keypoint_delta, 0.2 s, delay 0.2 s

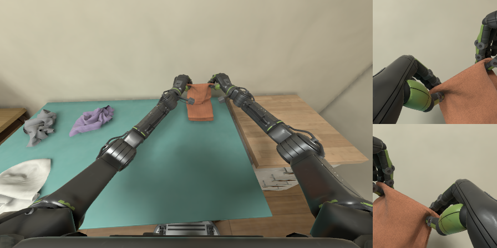R 140 382 661, -45 57 69, -19 -81 55, 4, tips 16 34 125, 20 53 126, 3 52 127, -12 47 122, -27 49 109. L 19 384 654, 38 57 73, -13 81 -57, 2, tips 17 -35 124, 22 -52 126, 4 -51 126, -13 -47 122, -28 -49 109. Base. Head 0 48. Camera 1370, 0 74 67, 100 0 0

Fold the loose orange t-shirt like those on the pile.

R502524477499495503501503498t501520493i499486495m501494497r500500500l500500500 L502523477500497503499505498t500482494i498511495m500505497r500500500l500499500 B500500500 E501500
